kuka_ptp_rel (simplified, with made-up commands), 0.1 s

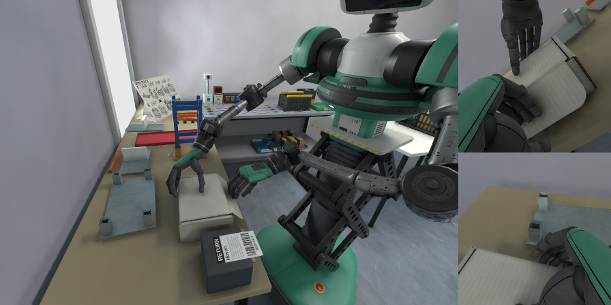R joints 40 38 -52 87 39 -39 72, 590 -104 86, 11 61 -79, 96 -26 -7, 64, tips 16 8 124, 21 87 126, 4 87 126, -12 87 122, -28 91 109. L joints 44 23 -88 104 -18 -68 83, 428 -69 50, 35 -9 -93, -90 24 -36, 30, tips 15 -24 124, 21 -68 125, 4 -69 124, -12 -70 122, -28 -72 109. Torso joints 285. Base. Camera 735 396 501, -44 -77 -47, -88 48 4

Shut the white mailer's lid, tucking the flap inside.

R: PTP_REL {A1 0.07, A2 -0.06, A3 -0.03, A4 -0.21, A5 0.16, A6 0.07, A7 -0.15}
R: GRIP(65.8)
L: PTP_REL {A1 -0.09, A2 -0.43, A3 -0.21, A4 -0.89, A5 -0.84, A6 0.25, A7 0.26}
L: GRIP(28.7)
L: SET_thumb({thumb_x -0.1, thumb_y -2.1, thumb_z 0.0})
L: SET_index({index_x -0.2, index_y 2.1, index_z 0.3})
L: SET_middle({middle_x 0.0, middle_y 3.0, middle_z 0.3})
L: SET_ring({ring_x 0.0, ring_y 3.0, ring_z 0.0})
L: SET_little({little_x -0.1, little_y 3.2, little_z 0.0})
